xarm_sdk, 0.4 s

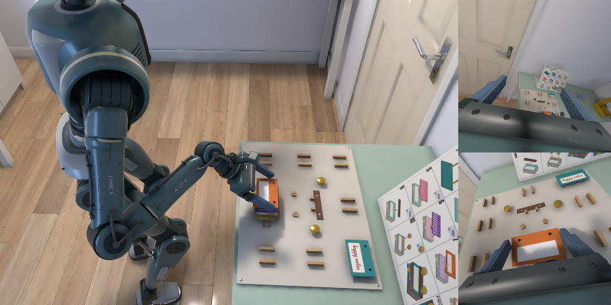R 393 -327 65, 70 -26 -66, -36 -93 -1, 99. L 436 99 562, 72 -60 -36, -54 -80 26, 110. Base. Camera 105 -922 915, 19 66 -73, 95 -30 -1
right.set_servo_cartesian([393.3, -326.7, 65.4, -179.5, -48.7, -21.3])
right.set_gripper_position(767)
left.set_servo_cartesian([436.0, 99.0, 561.8, 143.3, -63.7, -0.2])
left.set_gripper_position(850)
base.move(0.0, 0.0, 0.0)

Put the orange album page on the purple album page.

right.set_servo_cartesian([394.9, -327.1, 57.8, -179.5, -48.8, -21.3])
right.set_gripper_position(737)
left.set_servo_cartesian([436.0, 99.1, 561.8, 143.3, -63.7, -0.2])
base.move(-0.1, 0.1, 0.0)
